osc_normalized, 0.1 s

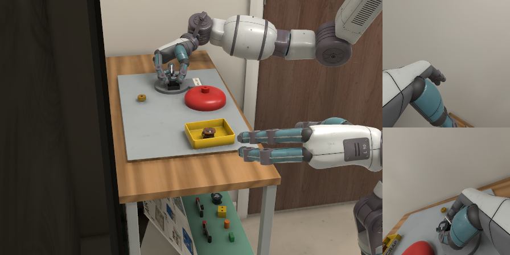R 619 -447 43, 16 88 -45, 99 -17 1, 10, tips 23 36 153, 24 77 155, 9 56 81. L 627 240 243, 38 -86 -33, -92 -35 -16, 119, tips 21 13 152, 30 -130 154, 6 -130 154. Base. Camera 992 884 684, -27 -82 -51, -95 31 0

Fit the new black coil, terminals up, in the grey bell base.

[0.000, 0.000, 0.000, 0.000, 0.000, 0.000, 1.00, 0.000, 0.000, 0.000, 0.000, 0.000, 0.000, 0.000, 0.000, 0.000, 0.000, 0.000, 0.000, 0.000, 0.000, 0.000, -1.00, 0.000, 0.000, 0.000, 0.000, 0.000, 0.000, 0.000, 0.000, 0.000, 0.000, 0.000, 0.000]
